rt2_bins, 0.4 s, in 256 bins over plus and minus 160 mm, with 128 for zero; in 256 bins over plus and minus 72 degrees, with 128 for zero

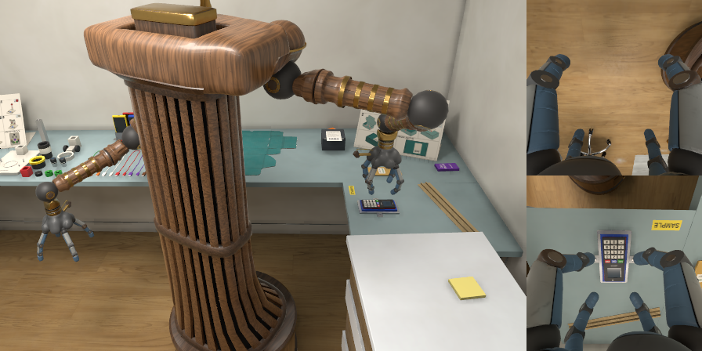R 437 -489 896, 1 0 -100, 96 -26 0, 100, tips 0 -60 179, 60 0 179, 0 59 179, -59 0 179. L -334 621 663, 0 0 -100, 96 -27 0, 195, tips 0 110 179, 110 0 179, 0 -110 179, -110 0 179. Base. Camera -1053 -930 1866, 70 48 -52, 54 -84 -4

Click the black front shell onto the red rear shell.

1 128 128 128 128 128 128 124 128 128 128 128 128 128 128 128 128 128 128 128 128 128 128 128 128 128 0 128 128 128 128 128 128 128 128 128 128 128 128 128 128 128
